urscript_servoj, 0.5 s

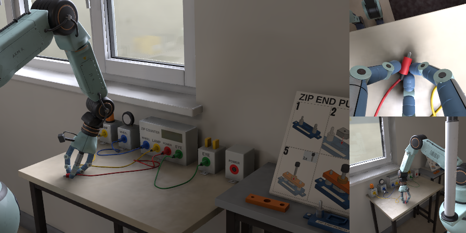R joints -13 52 99 23 44 -57, 377 169 13, -38 23 -90, 63 77 -7, 12, tips 0 -21 146, 9 6 147, -7 7 142. Torso joints 286. Base. Camera -389 -1087 653, 68 67 -30, 70 -72 -3
servoj([-0.2183, 0.9079, 1.7197, 0.4073, 0.7749, -0.9985])
rq_move(234)
set_thumb([0.000, -0.021, 0.146])
set_index([0.009, 0.006, 0.147])
set_middle([-0.007, 0.007, 0.142])
set_torso([0.286])
set_base([0.000, 0.000, 0.0000])

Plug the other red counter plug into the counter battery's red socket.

servoj([-0.2187, 0.8733, 1.7469, 0.4171, 0.7781, -1.0064])
rq_move(216)
set_thumb([0.000, 0.009, 0.128])
set_index([-0.026, -0.015, 0.112])
set_middle([0.020, -0.011, 0.118])
set_base([0.000, 0.000, -0.0001])
